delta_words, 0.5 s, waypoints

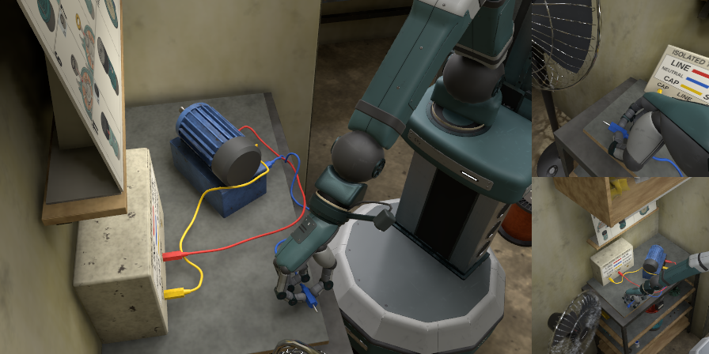R 66 745 417, 16 92 -37, -94 2 -35, 1, tips 18 35 106, 19 57 108, 6 44 63. Base. Camera 781, 0 74 67, 100 0 0

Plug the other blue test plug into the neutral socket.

R left 22 up 30 away 12 tipnear 3 cw 16 tipright 12 close 1t502512494i502487493m500501499
